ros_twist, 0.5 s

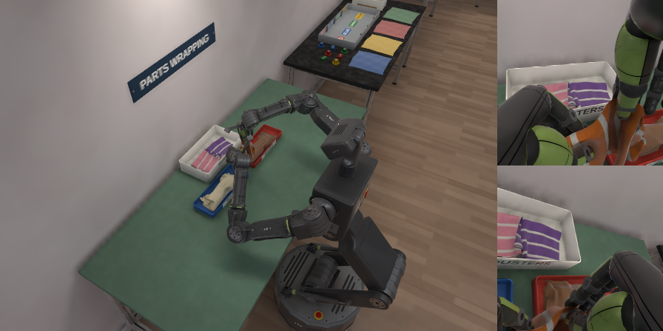R 539 -54 246, -9 -7 -99, 81 -59 -3, 0, tips 15 36 125, 23 50 126, 4 51 125, -12 47 122, -28 49 110. L 522 -3 200, -2 -69 -72, -100 0 2, 0, tips 15 -37 125, 22 -52 126, 4 -51 126, -12 -47 122, -27 -49 109. Base. Camera -171 995 1407, 38 -57 -73, -84 -54 -1

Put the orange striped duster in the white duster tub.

right_twist: {linear: {x: -0.002, y: 0.001, z: -0.004}, angular: {x: 0.09, y: -0.06, z: 0.10}}
right_gripper: {position: 0.000}
right_thumb: {thumb_x: 0.000, thumb_y: 0.000, thumb_z: 0.000}
right_index: {index_x: 0.000, index_y: 0.000, index_z: 0.000}
right_middle: {middle_x: 0.000, middle_y: 0.000, middle_z: 0.000}
right_ring: {ring_x: 0.000, ring_y: 0.000, ring_z: 0.000}
right_little: {little_x: 0.000, little_y: 0.000, little_z: 0.000}
left_twist: {linear: {x: 0.000, y: 0.003, z: 0.000}, angular: {x: -0.02, y: -0.02, z: -0.02}}
left_gripper: {position: 0.000}
left_thumb: {thumb_x: 0.000, thumb_y: 0.000, thumb_z: 0.000}
left_index: {index_x: 0.000, index_y: 0.000, index_z: 0.000}
left_middle: {middle_x: 0.000, middle_y: 0.000, middle_z: 0.000}
left_ring: {ring_x: 0.000, ring_y: 0.000, ring_z: 0.000}
left_little: {little_x: 0.000, little_y: 0.000, little_z: 0.000}
cmd_vel: {linear: {x: 0.000, y: 0.000}, angular: {z: 0.000}}
